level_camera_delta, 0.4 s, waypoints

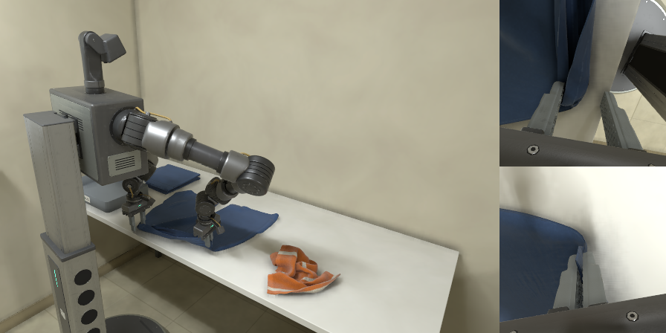R -135 810 1230, 3 97 23, -55 21 -81, 3. L -460 828 1374, 4 100 -1, -57 1 -82, 42. Base. Camera 850, 1 36 93, 100 -4 0

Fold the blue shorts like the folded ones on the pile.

R501500500500500500497 L495475498499499501499 B500500500
